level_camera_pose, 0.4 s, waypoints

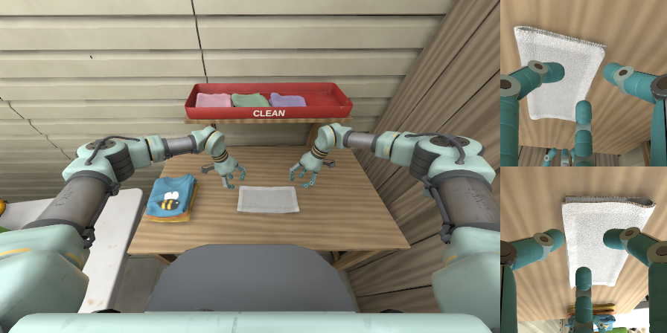R 219 594 453, -27 96 -7, -47 -20 -86, 44, tips 0 -30 147, 26 15 147, -26 15 147. L -69 593 447, 27 96 1, -64 17 75, 43, tips 0 30 146, 26 -15 147, -26 -15 146. Base. Head 0 48. Camera 700, 0 75 66, 100 0 0
R555649363473596493453480414044t500500500i500500500m500500500 L483648362527596501436517575043t500500500i500500500m500500500 B500500500 E500500

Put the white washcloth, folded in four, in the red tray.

R555644364476597496459486410045t500499500i501500500 L482644358523597508431510571045m499499500
